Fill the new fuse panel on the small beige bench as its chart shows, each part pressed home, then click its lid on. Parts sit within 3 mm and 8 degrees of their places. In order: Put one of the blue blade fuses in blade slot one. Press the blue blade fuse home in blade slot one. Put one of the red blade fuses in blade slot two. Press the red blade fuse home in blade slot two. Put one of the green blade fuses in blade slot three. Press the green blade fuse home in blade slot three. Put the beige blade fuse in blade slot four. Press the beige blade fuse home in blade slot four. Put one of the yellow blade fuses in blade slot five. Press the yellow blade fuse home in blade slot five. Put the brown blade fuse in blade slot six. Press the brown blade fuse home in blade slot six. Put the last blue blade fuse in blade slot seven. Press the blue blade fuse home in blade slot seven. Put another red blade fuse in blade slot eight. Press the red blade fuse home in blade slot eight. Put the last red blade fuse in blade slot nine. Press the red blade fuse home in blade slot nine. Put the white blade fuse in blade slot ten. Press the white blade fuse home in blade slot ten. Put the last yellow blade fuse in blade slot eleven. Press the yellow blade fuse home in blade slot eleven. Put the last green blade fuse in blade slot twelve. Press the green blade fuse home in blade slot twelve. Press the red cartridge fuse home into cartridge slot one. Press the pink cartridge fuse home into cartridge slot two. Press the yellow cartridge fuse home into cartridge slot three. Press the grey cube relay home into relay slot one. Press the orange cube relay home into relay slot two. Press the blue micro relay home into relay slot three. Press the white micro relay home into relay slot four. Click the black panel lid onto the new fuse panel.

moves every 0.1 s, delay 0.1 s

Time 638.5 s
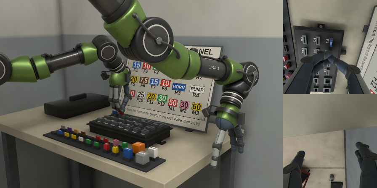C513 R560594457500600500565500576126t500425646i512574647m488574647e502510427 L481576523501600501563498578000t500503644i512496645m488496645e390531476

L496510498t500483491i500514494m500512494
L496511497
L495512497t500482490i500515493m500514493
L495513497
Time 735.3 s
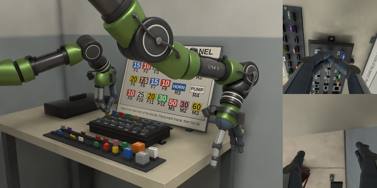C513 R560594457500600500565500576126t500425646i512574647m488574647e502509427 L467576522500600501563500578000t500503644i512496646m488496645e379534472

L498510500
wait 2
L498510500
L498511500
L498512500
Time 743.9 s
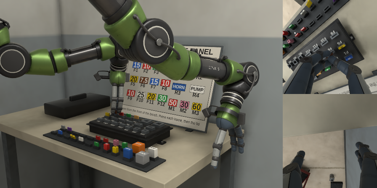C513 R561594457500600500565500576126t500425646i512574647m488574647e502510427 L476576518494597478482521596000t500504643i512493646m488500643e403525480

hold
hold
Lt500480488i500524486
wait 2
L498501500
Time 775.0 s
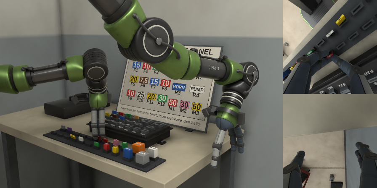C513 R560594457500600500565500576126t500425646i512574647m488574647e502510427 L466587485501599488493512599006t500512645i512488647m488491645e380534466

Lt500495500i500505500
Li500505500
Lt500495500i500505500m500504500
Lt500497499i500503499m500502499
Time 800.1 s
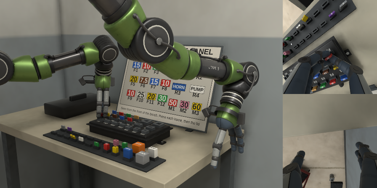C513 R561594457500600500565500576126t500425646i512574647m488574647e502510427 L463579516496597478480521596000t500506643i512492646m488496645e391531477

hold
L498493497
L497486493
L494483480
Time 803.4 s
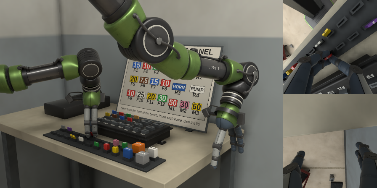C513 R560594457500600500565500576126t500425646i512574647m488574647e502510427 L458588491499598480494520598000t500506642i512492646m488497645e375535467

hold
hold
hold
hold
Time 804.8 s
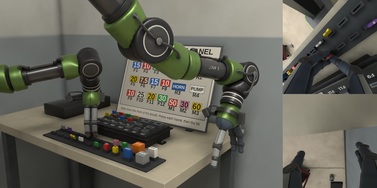C513 R561594457500600500565500576126t500425646i512574647m488574647e502510427 L458588491499598480494520598000t500507643i512491647m488497645e376535467

hold
hold
hold
hold
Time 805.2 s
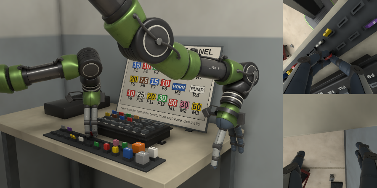C513 R561594457500600500565500576126t500425646i512574647m488574647e502510427 L458588491499598480494520598000t500509643i512490646m488495645e376535467

hold
hold
Lt500502500i500498500m500498500
hold
Lt500501500
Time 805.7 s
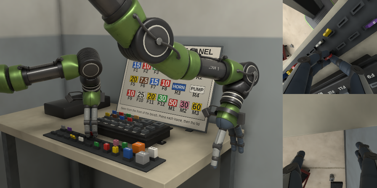C513 R561594457500600500565500576126t500425646i512574647m488574647e502510427 L458588491499598480494520598000t500509643i512489646m488495645e376535467

Lt500501501m500495501
Lt500502502i500499500m500494501
Lt500503502
hold
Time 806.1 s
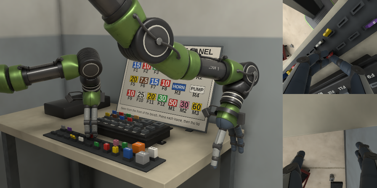C513 R561594457500600500565500576126t500425646i512574647m488574647e502510427 L458588491499598480494520598006t500511644i512488646m488490646e376535467

Lt500502501m500498501
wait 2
L499499499504499499500
L499498498508499498500
L499498498508499498500
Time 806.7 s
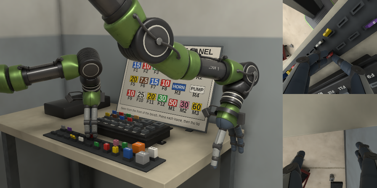C513 R561594457500600500565500576126t500425646i512574647m488574647e502510427 L459588491500598482493518598010t500514646i512487646m488487647e375535466

hold
hold
hold
hold
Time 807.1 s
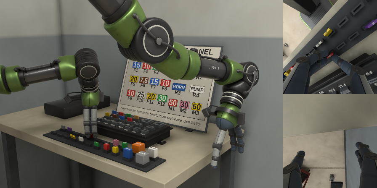C513 R561594457500600500565500576126t500425646i512574647m488574647e502510427 L459588491501599488493512599010t500514646i512487646m488487647e374535466

Lt500495500i500504501m500506500
hold
Lt500495500i500505500m500506500
Lt500495500i500506500m500506500
Lt500497499i500503499m500503499
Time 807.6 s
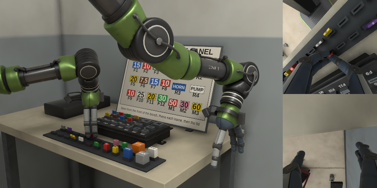C513 R561594457500600500565500576126t500425646i512574647m488574647e502510427 L459588491501599488493512599000t500509646i512491647m488493647e374535466

Lt500495498i500505498m500504498
Lt500493496i500507496m500505497
hold
Lt500493497i500507497
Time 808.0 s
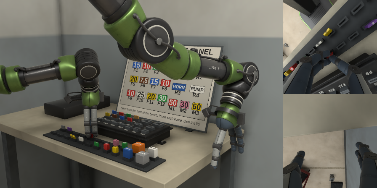C513 R561594457500600500565500576126t500425646i512574647m488574647e502510427 L459588491501599488493512599000t500506645i512493646m488497645e374535466

Lt500494498m500503499
L499498500t500492497i500509497m500505498
L499491500t500483491i500516493m500512494
L499481501t500475484i500523488m500518490
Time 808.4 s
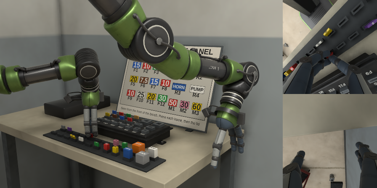C513 R561594457500600500565500576126t500425646i512574647m488574647e502510427 L459587491501599488493512599000t500505645i512493647m488498645e374535466

L500468505i500524487m500518490
L501461512
L504466525498498501500
L507476538496496503500t500478487
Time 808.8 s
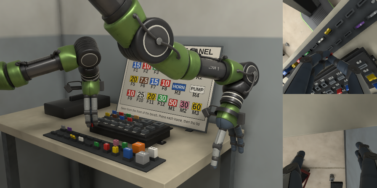C513 R560594457500600500565500576126t500425646i512574647m488574647e502510427 L459576494501599488492513599000t500503643i512493647m488500644e377534467

L510488549495494504500
L511495554494494505500
L509502548494494505500
L506507537495494504500
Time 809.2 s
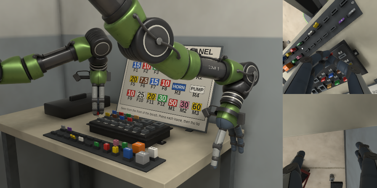C513 R561594457500600500565500576126t500425646i512574647m488574647e502510427 L463573511497598480485519597000t500503643i512493647m488500644e388532474

L502508522497496503500
L500507510t500479487i500525486
L499505503
hold
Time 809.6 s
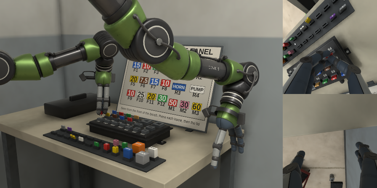C513 R561594457500600500565500576126t500425646i512574647m488574647e502510427 L464576516495597477481521596000t500503643i512493647m488501644e392530477

hold
hold
hold
L498501500500499499500
L497502499
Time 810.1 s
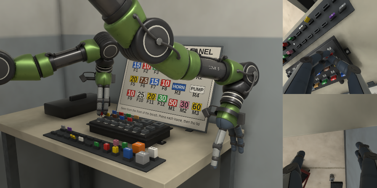C513 R561594457500600500565500576126t500425646i512574647m488574647e502510427 L464577516495597478481521596000t500503643i512493647m488501644e392530477

L497503499
L498503500
L498503500
L498503500
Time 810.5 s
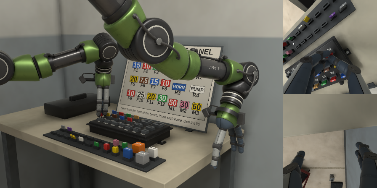C513 R560594457500600500565500576126t500425646i512574647m488574647e502510427 L464578516496597478480521596000t500503643i512493647m488501644e391531477

L498504500
L498505500i500526485
L498506500
L498507500
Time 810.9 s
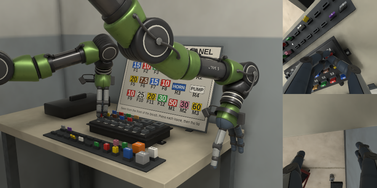C513 R560594457500600500565500576126t500425646i512574647m488574647e502510427 L463578516496597478480521596000t500503643i512493646m488501644e391530477

L498508499t500480489
L498509499
L498509499
L498509499
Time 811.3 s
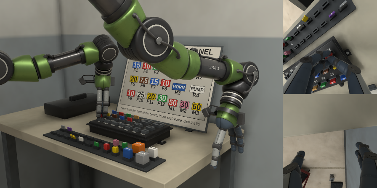C513 R560594457500600500565500576126t500425646i512574647m488574647e502510427 L463579516496597478480521596000t500502643i512493646m488500644e391530477

L498510499t500478486i500523488
hold
L498509499
L498510499
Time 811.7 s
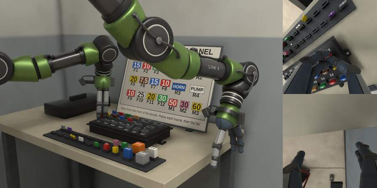C513 R560594457500600500565500576126t500425646i512574647m488574647e502510427 L463580517496597477480521596000t500501642i512492646m488501644e391530477

hold
L498509499
L498504499
L499500499
hold
L499500498
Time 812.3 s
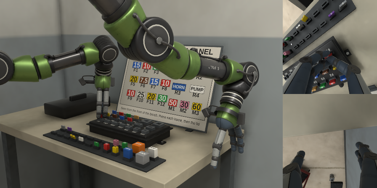C513 R561594457500600500565500576126t500425646i512574647m488574647e502510427 L463579517495597477480521596000t500501642i512492647m488501644e391531477

hold
hold
hold
hold
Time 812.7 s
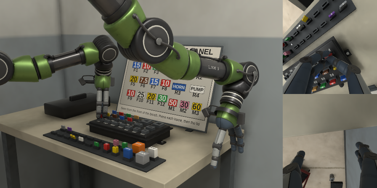C513 R560594457500600500565500576126t500425646i512574647m488574647e502510427 L463579516496597478480521596000t500501642i512492647m488501644e391531477

L499500500t500484491i500520490m500512494
Lt500490495i500514494m500507496
Lt500496498i500505498m500503499
Lt500501500i500499500m500499500
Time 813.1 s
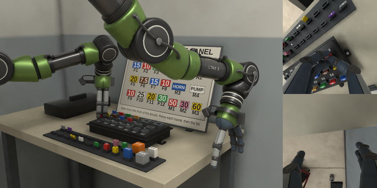C513 R561594457500600500565500576126t500425646i512574647m488574647e502510427 L463579516496597478480521596000t500502642i512491647m488499644e391531477

Lt500502500i500498500m500499500
Lt500503499i500497499m500498499
Lt500503499i500497499m500496499
Lt500506501i500496499m500491501
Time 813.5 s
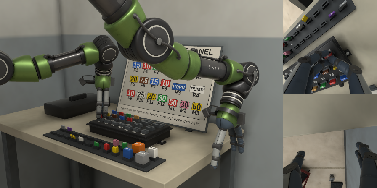C513 R561594457500600500565500576126t500425646i512574647m488574647e502510427 L463579516496597478480521596000t500505642i512488647m488498643e391531477

Lt500507503m500490503
Lt500507503i500498500m500492503
Lt500506503i500501500m500495502
Li500501500
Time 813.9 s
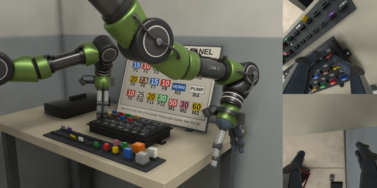C513 R561594457500600500565500576126t500425646i512574647m488574647e502510427 L463579516496597478480521596008t500512644i512485646m488489646e391531477

hold
Lm500499500
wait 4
L499496500
L499493500500501500500
L499490500501505499500
L498490499502511498500
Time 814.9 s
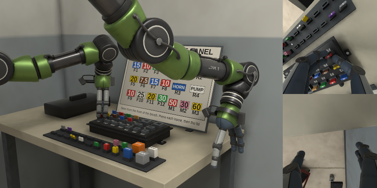C513 R561594457500600500565500576126t500425646i512574647m488574647e502510427 L463578516496597478481521596011t500514645i512486646m488487647e391531477

L498493498503516497500
L498495498504520497500
L497496498505522496500
L497497498505523496500
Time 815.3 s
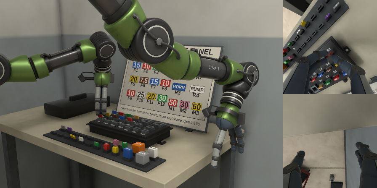C513 R561594457500600500565500576126t500425646i512574647m488574647e502510427 L463576516495598482500518598011t500514645i512486646m488487647e387532474

L497497498506523496500
L497497498506524496500
L498497498506524496500
L497497498505524496500
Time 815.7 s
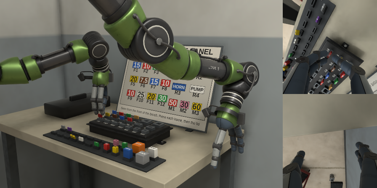C513 R561594457500600500565500576126t500425646i512574647m488574647e502510427 L463575516495599490527511596011t500514645i512486646m488487647e381534472

L497497498505523496500
L497498498505521496500
L497497498505520496500
L497498498504517496500
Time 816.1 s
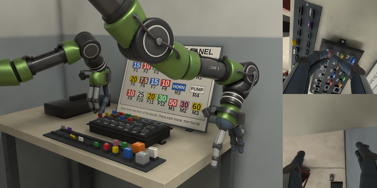C513 R561594457500600500565500576126t500425646i512574647m488574647e502510427 L462574515497600497551504586011t500514645i512486646m488487647e375535469

L498498499503512497500
L498499499
hold
hold
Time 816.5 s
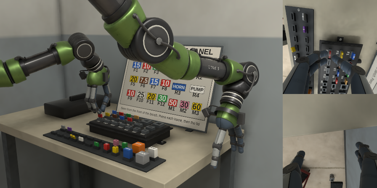C513 R560594457500600500565500576126t500425646i512574647m488574647e502510427 L462574515500600501562499578011t500514645i512486646m488487647e372535468

hold
L499500499t500495500i500505500m500505500
L498501499
L498503499t500495500m500505500
L498504499t500495500i500505500m500505500
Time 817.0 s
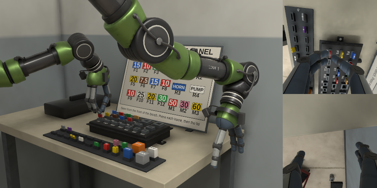C513 R561594457500600500565500576126t500425646i512574647m488574647e502510427 L462574515500600501562499578003t500510646i512490647m488490647e372535468

L499504499t500495500i500505500m500505500
L499503500i500505500
L499503500t500494497i500504498m500505498
L498504500t500487493i500510495m500511495
